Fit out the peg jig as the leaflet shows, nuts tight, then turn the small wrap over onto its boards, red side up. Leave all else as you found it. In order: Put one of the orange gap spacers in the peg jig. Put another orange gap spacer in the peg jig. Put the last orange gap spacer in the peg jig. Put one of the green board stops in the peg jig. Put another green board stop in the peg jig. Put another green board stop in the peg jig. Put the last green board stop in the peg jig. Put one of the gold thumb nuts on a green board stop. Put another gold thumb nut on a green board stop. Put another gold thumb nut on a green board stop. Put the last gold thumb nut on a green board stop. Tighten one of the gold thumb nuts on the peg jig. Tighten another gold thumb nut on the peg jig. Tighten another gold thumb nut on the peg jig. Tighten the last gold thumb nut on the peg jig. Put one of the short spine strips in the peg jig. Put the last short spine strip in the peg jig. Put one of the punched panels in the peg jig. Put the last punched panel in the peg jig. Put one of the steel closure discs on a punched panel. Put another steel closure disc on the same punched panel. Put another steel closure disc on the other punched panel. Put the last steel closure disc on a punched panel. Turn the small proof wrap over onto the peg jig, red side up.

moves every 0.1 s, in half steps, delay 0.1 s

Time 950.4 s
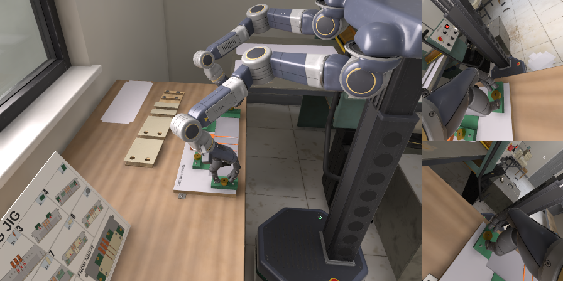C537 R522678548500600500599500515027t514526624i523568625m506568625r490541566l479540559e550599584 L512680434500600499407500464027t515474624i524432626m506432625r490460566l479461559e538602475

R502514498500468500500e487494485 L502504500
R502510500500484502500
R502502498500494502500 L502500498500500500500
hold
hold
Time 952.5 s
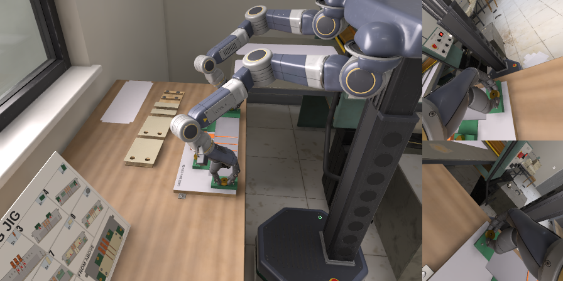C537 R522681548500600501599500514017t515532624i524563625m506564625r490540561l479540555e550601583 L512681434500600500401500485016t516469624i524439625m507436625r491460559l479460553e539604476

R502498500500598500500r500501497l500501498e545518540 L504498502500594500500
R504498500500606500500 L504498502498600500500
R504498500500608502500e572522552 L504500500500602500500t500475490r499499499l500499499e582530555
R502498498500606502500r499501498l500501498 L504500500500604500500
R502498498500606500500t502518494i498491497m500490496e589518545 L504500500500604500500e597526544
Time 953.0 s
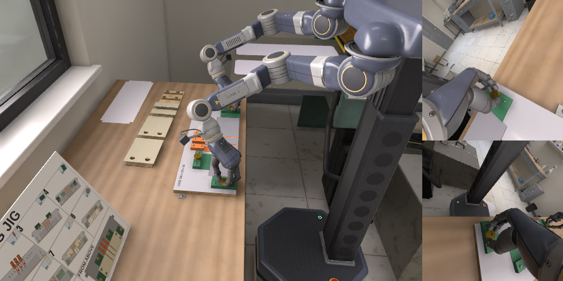C537 R522681548500600501568500426017t514532624i524563625m505564625r490541557l479541553e564606595 L512681434499600501428499570016t517469624i525439625m507437625r490459557l479459551e557611490

R502500498500606500500t503519493i498490497 L504500500500600500500r500498499l500499500
R502500498500604500500t502517494i498491497r500502499e598510534 L506500500500594500500e592520526
R502498498500598502500t502518494 L506500498500588500500
R502498498500590502500t502516495i498492497m500491497e577494520 L506500498500580500500e567508512
R502498498500580500500i498491497 L506500498500572500500
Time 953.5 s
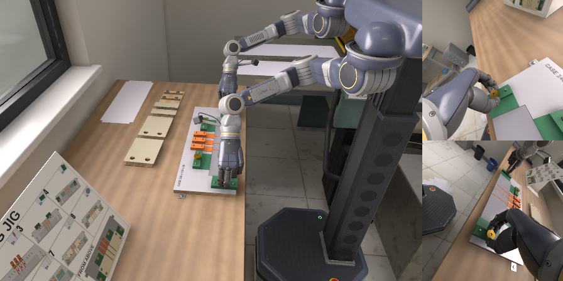C537 R523681548501600500476500403016t515532624i524563625m505563625r490543556l478542551e590610606 L512681434500600501511499599016t517468624i525439625m507436625r490457556l478458551e582617499

R500498498500568500500 L504500498500564500500
R500498498500558500500e519472510 L506500498500554500500
R502498500500548500500m500492497 L506500498500548502500
R502500500500540500500 L506500497502546500500
R502500498500536500500t501517494 L506500497502546500500
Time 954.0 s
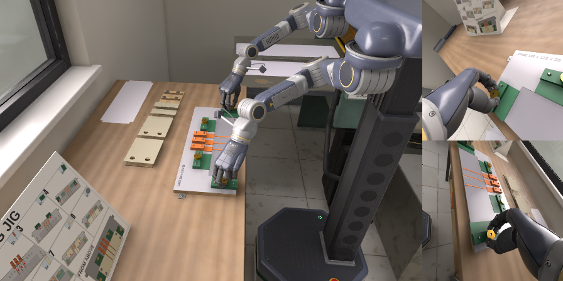C537 R523681548501600500427500431017t515531624i524563625m505563625r490543556l478542551e600604609 L512681434500600500562500578016t517468624i525439625m507436625r490457556l478458551e592619499

R502498498500538500500 L506500497500550500500
R502500498500544500500 L506500497500556500500t499476491
R502500498502556500500t501516495 L504500496502566500500
R502500498502568500500t501519494m500491496 L504500496502576500500
R500500498502582500500t502521492i498489496m500489495 L504500496502586500500
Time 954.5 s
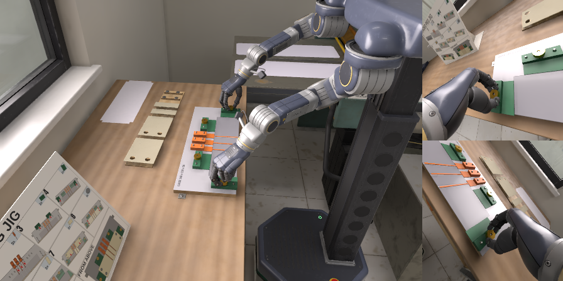C537 R523681548501600499405500470016t515532624i524563625m505563625r490543556l478542551e607614606 L512681434500600500594500533016t516468624i525439625m507436625r490457556l478458551e598634490

R500498498502592500500t503524491i498488496m500488495 L502498496502594500500
R500498500502580500500 L502498494502582500500
R500498500502560500500 L502500494502560500500
R502498500502534500500 L504500496500536500500
R502498500500512500500t503523491i498490496
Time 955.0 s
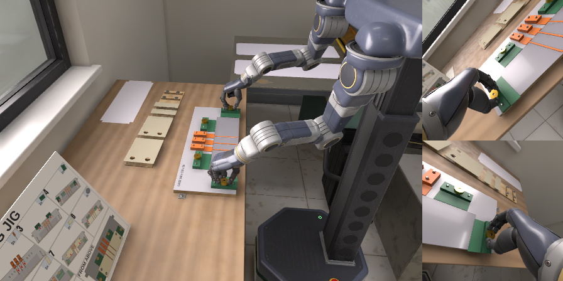C537 R523681548500600499407500538016t514532624i524562625m505563625r490543556l478542551e609642588 L512681434500600500593499463016t515469624i525439625m507436625r490457556l478458551e594655464

Rt503520493i498491497m500490496
Rt503523491i498489496m500489495
Rt503522492 Lt500478491i497511495m499512495
R502498500502496500500t501510497i499495499m500495498 L502498496502496500500t500490497i499505498m500506498
R502498500502494500500t500499500i500501500m500501500 L502498496502492500500t500501500i500499500m500499500
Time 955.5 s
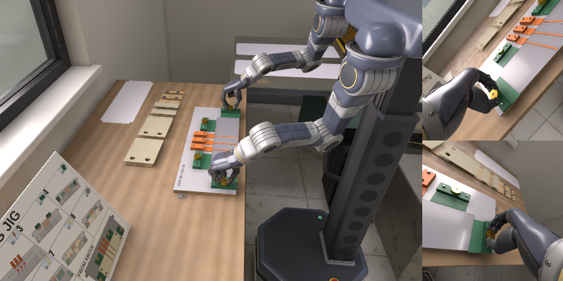C537 R523681548500600499408500540016t515532624i524562625m505563625r490543556l478542551e609643586 L512681434500600499592500461016t515468624i524439625m506436625r490457556l478458551e594656461

R502496500500488500500t499498500i500502500m500502500 L502496496500486500500t500502500i500498500m500498500
R502492500500480500500t499497500i500503500m500503500 L502492496500480500500t500503500i500497500m500497500
R502488498500468500500m500503500 L502488498500468500500t500504500i500497500m500497500
R502486498500454500500m500502500e506444549 L502486498500454500500t500503500i500498500
R502488498500434500500t500499500r500499502l500499501 L502488498500432500500m500499500
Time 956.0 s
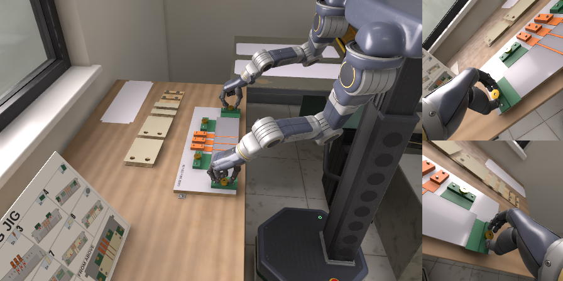C537 R523679548500600500402500520023t514528624i524566625m505566625r490543556l478542551e610639591 L512679434500600500598500481024t515473624i525435625m507432625r490457556l478458551e595653467

R504494498498416498500t500498500i500501500m501501500r500496504l501497503 L502492500500412500500i500498500m500501500r500500501l500500501
R502496500498416500500r500499505l500498505 L502494502500408500500i499498500r500502504l501502503
R500496500498426502500i499502500r500499503 L502498500500412500500r500501503l501503504
R500496498498436500500r500500506l500500502 L500500500500416500500r500502506l500501503
R500496498500444500500l500501503 L498500498498424500500l500501502
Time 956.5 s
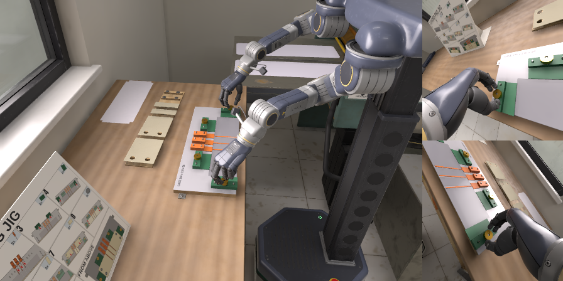C537 R523678548501600500413501450026t514526624i524567625m506568625r490541561l478539556e606610607 L513678434501600501581499558026t515474624i524432625m507432625r490459559l479460554e597632492

R498498500500448502500r500499505 L498498498498428500500r500500504l500500502
R500500498498446500500r500500502 L498496500498426500500r500500502
R502498498498438500500l501500501 L500498500500420500500r500500502l500500502
R502498496498424500500 L500500498500410500500r500500502
R500498496500412500500 L500500496498402500500r500500502l500500502
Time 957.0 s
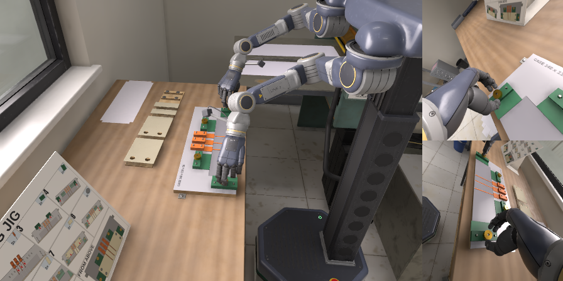C537 R523678549501600500454500411027t514526624i523568625m506568625r490540566l478540558e598604608 L513678435500600501520499598026t515474624i524432625m507432625r490459564l478461557e587616500

R500498496500404500500l500499501e421510480 L498500494498398500500
R500500496500400500500 L498500496500396500500l501500502
R500500498500400500500e402492466 L500500496502394500500e395472461
R502498498500402500500 L502500496502394500500
R502498498502402500500e409484454 L502498496502396500500e404468446
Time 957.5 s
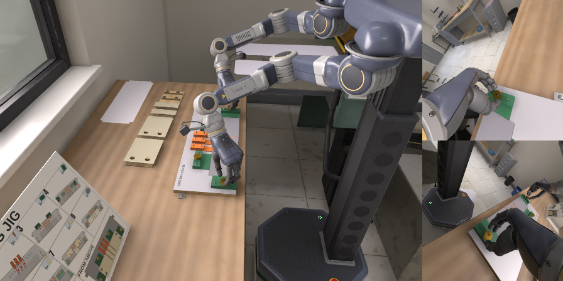C537 R522678548501600500543499410027t514526624i523568625m506568625r490540566l478539559e576607602 L512678434499600500429500570026t515474624i524432625m507432625r490459566l479461559e563612493

R502500498502400500500 L502498496502396500500
R500500498502400500500e424480448 L502500498502396500500e423470437
R500498498502402500500 L502504498502404500500
R502498498500402500500e446476453 L504508498502420500500
R504502498500408500500 L504512498500440500500
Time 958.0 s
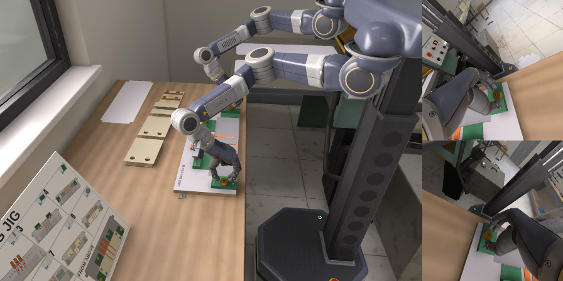C537 R522678548500600500599500483027t514526624i523568625m506568625r490540566l478539559e556602589 L512679434500600499402500482026t515474624i524432625m507432625r490459566l479461559e541604479

R502506498502424502500 L502512498500460502500e480492476
R502512498500442500500 L502512500502478502500
R502514498500462500500
R502512500500478500500e489496487
hold
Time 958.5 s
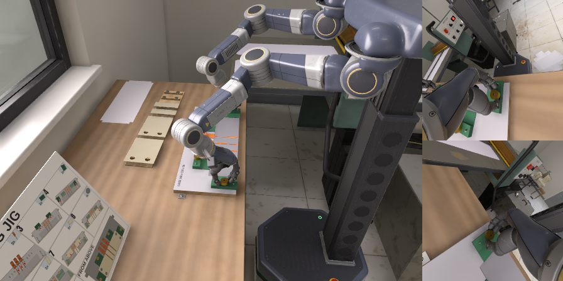C537 R522681548500600500591500540027t514526624i523568625m506568625r490540566l478539559e548599582 L512681434500600500410500457026t515474624i524433625m507432625r490459566l479461559e537603473

L502500498500500500500
R502498498
hold
Rt501504500i500496500m500496500 Lt500497501i500504500m500505500
hold
Rm500496500 Lt500496500i500505500m500505500
Rt500503500i500496500m500501500 L502498498t500495500i500505500m499500500
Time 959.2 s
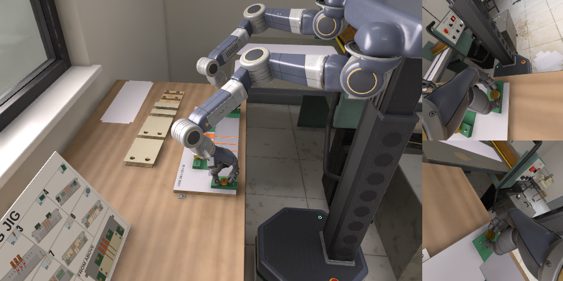C537 R522681548500600500591500542022t515529624i523565625m506566625r490540566l478539559e548598581 L512681434500600500410500457022t515472625i524435625m507435626r490459566l479461559e537603473

Rt500498500i500496500 Lt500499499i500505500
Rt500499500i500501500m500499500 Lt501496499i499502500m500504499
Rt501509498i499497499m500494499r500500499l501500499 Lt502486496i499506498m500510497r500500498l500500498
Rt502518495i499492497m500490497r500500497l501500497 Lt502483495i498507497m500510496r500500497
R502498498500508500500t502519494i499491497m500490496 L502500500500508500500t502481494i499508497m499510496l501500497
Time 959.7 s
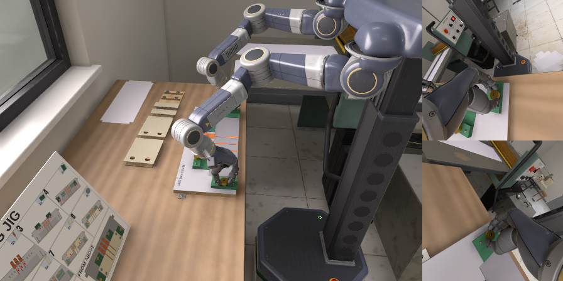C537 R522681548500600500591500542018t515530624i523563625m506564625r490540565l479539558e548598581 L512681434500600500410500457017t515470624i524439625m506436626r490459565l479461558e537603473

R502498498502524500500t502518494i499491497m499490496r500500497 L502498500500524500500t502480494i498508497m499511496r500500497
R502498500502544500500r500500497l501501497 L502498500500544500500m500510496r500500497l501500498
R502498500500562502500 L502498500500562500500l500500498e526518526
R502498500500578502500m500490496r500500497e528520526 L502498500500578500500t500481494i499509497r500500497l500500498
R502498500500594500500r500500497l500500498e539520535 L502500500500592502500
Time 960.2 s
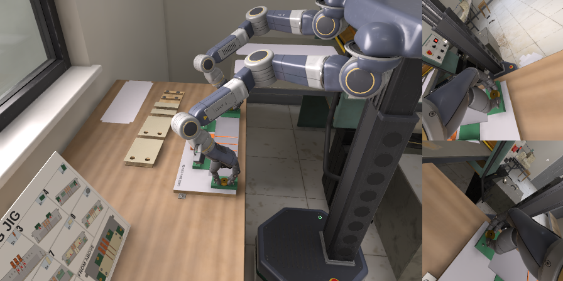C537 R522681548500600501600500504017t515531623i524563625m505564625r490540561l479540554e551601584 L512681434500600500400500495017t517469624i523438625m507437626r490460561l479460555e541606478

R502500500500604500500 L504500500500598500500t499479492i499510496m499511495r500500497l500499498e568526554
R502500500500606502500r500501497l500500498 L504498500500602500500t499476491i498511496m499513494l500499498
R502498500500608502500t502520494i498490497m500489496l500501499e580522553 L504500500500602500500t499473489i498512495m499514494r500499498l500499498e588530549
R502498500500608500500t502522492i498488496m500488495l500501499 L504500500500602500500l500499498
R502500500500606500500t503525490i497486495m500487494r499501499e595516544 L504500500500600500500r499499499e597526536
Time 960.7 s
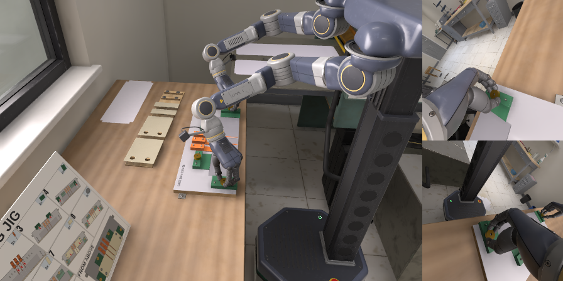C537 R522681548501600501547500412016t515532624i524563625m506564625r491541557l479541552e573609599 L512681434500600501447499585016t517469624i524439625m506437625r491459558l479459552e566615494

R502500498500604502500l500501499 L504500500500596500500r499499499l500499499
R502500498500600502500m499486494r499501499e594504530 L504500500500590500500e585518517
R502498498500594500500t502522492i498487496m499488495r500501499 L504498498500582502500
R502498498500584500500t502516494i498490497m499491496e563486517 L504500498500574502500t498475490i497513495r500499499e559506509
R502500498500570502500r500501499 L504500498500566500500
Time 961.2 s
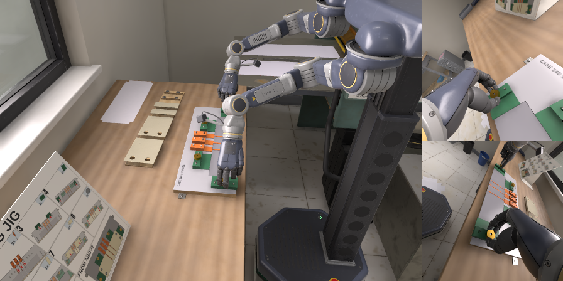C537 R523681548501600500465500406016t515532624i524563625m506563625r490542556l478542551e593609606 L512681434500600501521499598016t517468624i524438625m506437626r490458557l478458551e585619498

R500498498500560502500 L504498498500556500500
R500498500502550500500 L506500498500550500500
R502498500500542500500t501517495m501492497e502476504 L506500498502546500500
R502498500500538500500t501520493i498489496m500491496 L506500497502546500500
R502500498500538500500t501521493i498488496m500490496 L506500497502548500500
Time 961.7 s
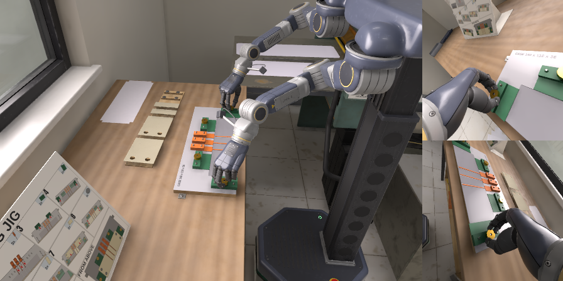C537 R523681548500600499424500435017t516531624i524563625m506563625r490543556l478542551e600603609 L512681434501600500567499574016t516468624i524438625m506436626r490457556l478458551e593621498

R502500498500542500500t501519494i498490497m500491497 L506500497502554500500t497475490m499515493
R502500498502550500500 L506500497502562500500
R502500498502564500500t502517494i498491497m500492497 L504498496502572500500
R502500498502578500500t502518494i498490497m500490496 L504498494502582500500
R500500498502588500500t503521492i498488496m500489495 L502498494502592500500
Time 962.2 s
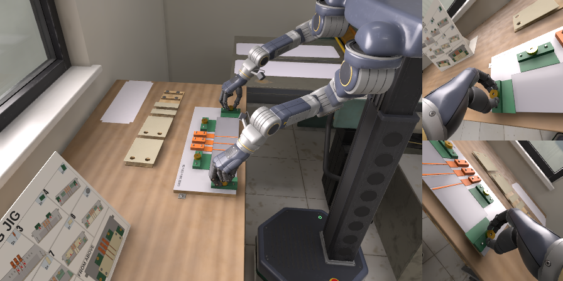C537 R523681548500600499402500480016t514532624i524563625m506564625r490543556l478542551e609618604 L512681434501600499598499522016t514468624i524438625m505436626r490457556l478458551e598639486

R500498500500586500500t503523491i498487496m500488495e490602425 L502498494502586500500e480582382
R500498500500568500500t503525490i497487495m500487494 L502498494504566500500
R500498500502542498500 L502498494504542500500
R502498500502518498500m499488495 L502498496502518500500
hold
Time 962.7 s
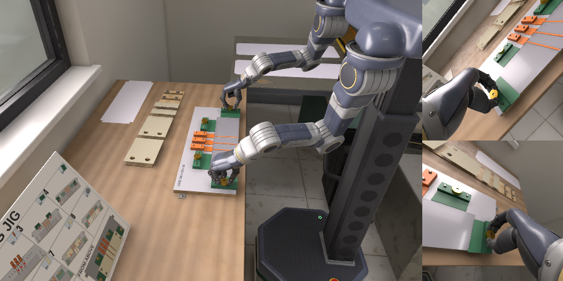C537 R523681548500600499409500540016t514532624i524562625m506563625r490543556l478542551e608643586 L512681434501600499592499461016t513468624i524439625m505436626r490457556l478458551e595657460

Rt503523491i498488496m499489495
Rt504525490i498487495m500488495
R502498500502498500500t502514496i499492498m500493498 Lt500486495i499507498m501509496
R502498500500494500500t500501500i500499500m500499500 L502498496502494500500t500499500i500501500m500501500
R500498500500488500500t499499500i499502500m500501500 L502496496500486500500t500501500i500499500m500499500
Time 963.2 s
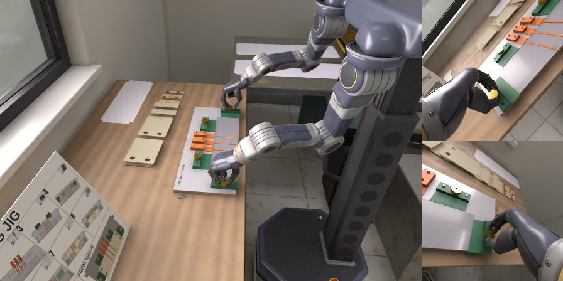C537 R523681548500600499408500540017t515531624i524563625m505563625r490543556l478542551e608643586 L512681434501600500592499461017t513469624i524438625m506436626r490457556l478458551e594657460

R502494500500482500500t499498500i499503500m500503500 L502492496500480500500t500502500i500497500m499498500
R502490500500472500500t499498500i499504500m500504500 L502490496500472500500t500503500i500496500m499497500
R502486498500458500500i500502500 L502488498500458500500
R502488498500440500500t500499500m500501500 L502488500502440500500t500502500m500498500
R502492498500420500500t500498500r500499502l500499502 L502490500500420500500t500502500r500501502l500501501
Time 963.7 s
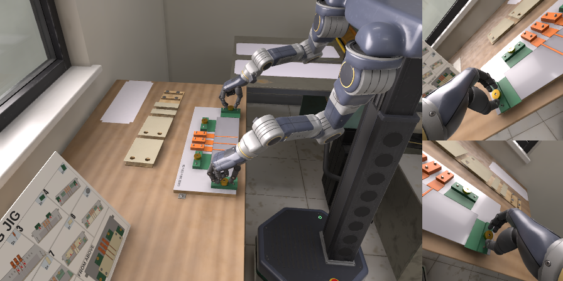C537 R523679548500600500401500512024t514528624i523567625m505567625r490543556l478542551e610636593 L512679434501600500599499490025t513472624i524434625m505432626r490457556l478458551e596653468

R504494500498414500500m501500500r500499503l500499503e480374571 L502492500498408500500t501502500m501500499r500501504l500502504
R502496500498422500500t501499500i500501500r500498507l501497504 L502496502500410500500i499499500l501503504
R500496500498432502500t501499500r500500505l501499505 L500500500500414500500r500501506l501501505
R498496498498444502500m500501500r500499503 L500500496498420500500t501500500m501500500
R498498498500450500500r500500502l500499503 L500498498498426500500r500501505l500500503
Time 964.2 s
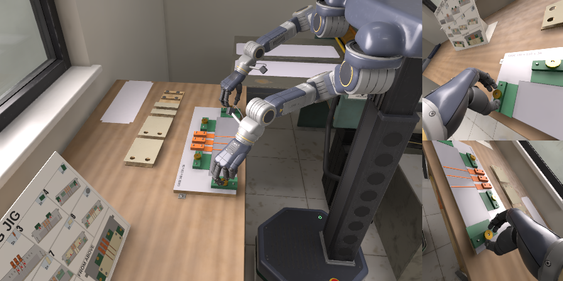C537 R523678549501600500418500443026t515526624i523568625m506567625r490541562l479539556e604606608 L513678434501600501575499567027t514474624i523433625m506432625r490459562l479461556e597630494

R502498498500448500500r500500502l500500502 L498498500498426500500r500500502
R502498498500442500500r500500502l500500502 L498498500498422500500r500500502l500500502
R500498498498428500500r500500502 L500500498500412500500
R500498496498414500500 L500500496500402500500
R500500496500406500500r500499501e425516480 L498500496500398500500
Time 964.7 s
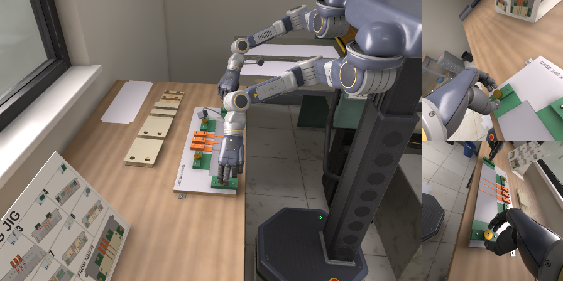C537 R523678549501600500464500407027t515526624i523568625m506568625r490541565l479539559e596605608 L513678435500600501506499600027t515474624i523433625m506432625r490460566l478461559e585618499

R500500496500402500500 L500500496500396500500
R500498498500400500500r500500501e404494468 L500500496500396500500e396472465
R502498498500400500500 L502498496500396500500
R502498498502402500500e407484454 L502500496502396500500e402468450
R502500496502402500500 L502500496502396500500
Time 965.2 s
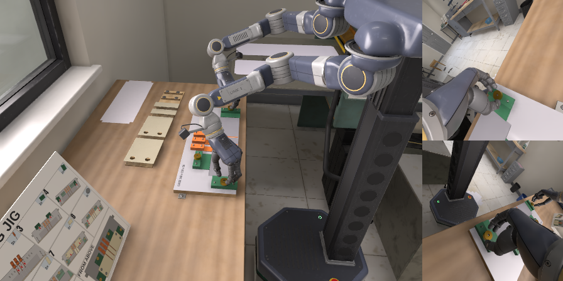C537 R522678548501600500554499416027t515526624i523568625m506568625r490540566l479539559e573607600 L512678434499600499419500559027t515474624i523433625m506432625r490460566l478461559e559612491

R500500498502400500500e420480447 L502500498502396500500e423470441
R502498498500400500500 L502502498502400500500
R502498498500402500500e442476451 L502506496502416500500e450478452
R502500498502404500500 L504510498502434500500
R502504498502418502500 L504512498500456502500
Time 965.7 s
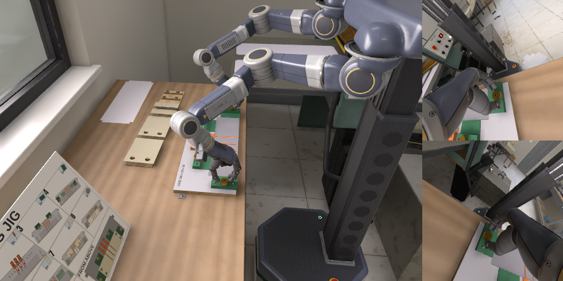C537 R522678548500600500600500496027t515526624i523568625m506568625r490540566l479539559e554601587 L512679434500600500404500473027t515474624i523433625m506432625r490460566l478461559e540604477

R502510498500436500500e474490472 L502512498500474502500
R502514500500456500500e484492481 L502508500502488500500
R502512500500474500500
R502508498500488500500 L502500500500500500500
R502502498
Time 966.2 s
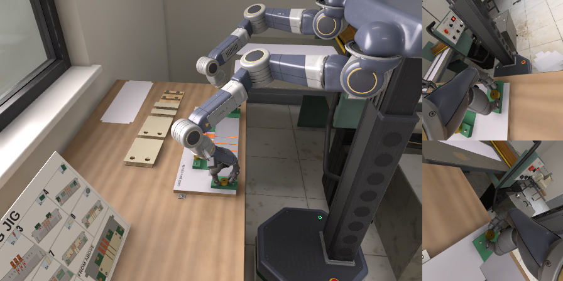C537 R522681548500600500591500542027t515526624i523568625m506568625r490540566l479539559e548599581 L512681434500600500410500457027t515474624i523433625m506432625r490460566l478461559e537604473

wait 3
Rm500499500 Lm500501500
Rt500504500i500496500m500495500 Lt500496500i500504500m500505500
hold
Rt500504500i500496500m500495500 Lt500496500m500505500
Rt500504500i500495500m500500499 Lt500501500i500504500m500501500
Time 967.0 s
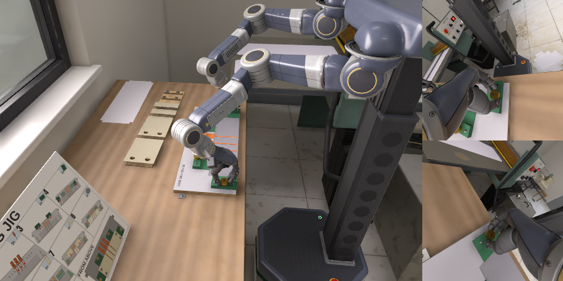C537 R522681548500600500591500542021t515529624i524565625m506565626r490540566l479539559e548599581 L512681434500600500410500457021t515472624i523436625m506435626r490460566l478461559e537604473

Rt500499500i500495500 Li500504500
Rt500506498i500497499m500495498 Lt500498500i501500500m500502499
Rt501517494i499493497m500489496r500500497l500500498 Lt502485496i499505498m500508497r500500499l501500499
Rt502519494i498492497l501500497 Lt503475492i498510496m499512495r500500497l501500497
R502498498500510500500t502521493i498491497m499488496r500500497 L500500498500512500500t502481494i498509497m499510496
R502498498502528500500t502521493i498490497r500500497l501501498 L502498498500528500500t502480494i499509497m499511496r500500497
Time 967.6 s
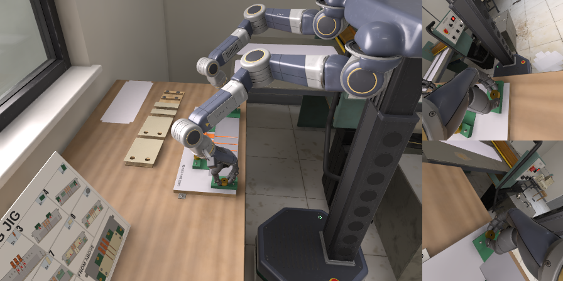C537 R522681548500600500591500542017t515531624i524562625m507564625r490540564l479539558e548599581 L512681434500600500410500457018t515470624i524438625m506437625r490460565l479461558e537604473

R502498500500548500500r500500497l501500498 L502498498500548502500t502479492i498511496m500512495r500500497l500500498
R502498500500566500500m500488495l500500498e518514520 L502500498500564500500t501477492i498512496m500513495l500500498e528514528
R502498500500560500500r500500497l500500498 L502498500500558500500r500500497l500499498
R502498498500538502500t502523492i498489496m500488495l500500498 L502498500500538500500t501476491r500500497l500499498
R502498498500538502500t503526490i498488495m500486494r500501497l500501498 L502500498500538500500t501475491i498512496m500513494l500499498
